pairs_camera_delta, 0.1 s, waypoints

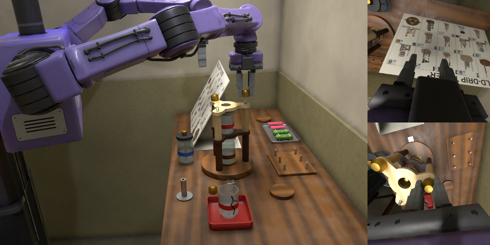R 192 -96 991, 6 93 36, 100 -5 -5, 23. L 72 -233 1231, 7 93 36, 2 -36 93, 50. Camera 541, -7 -93 -36

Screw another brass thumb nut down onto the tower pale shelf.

R: position x=+1 y=+4 z=+2 rotation rx=-0.2 ry=-0.9 rz=-0.5 grip=-11 | L: position x=+0 y=+0 z=-1 rotation rx=-0.2 ry=-0.2 rz=+0.4
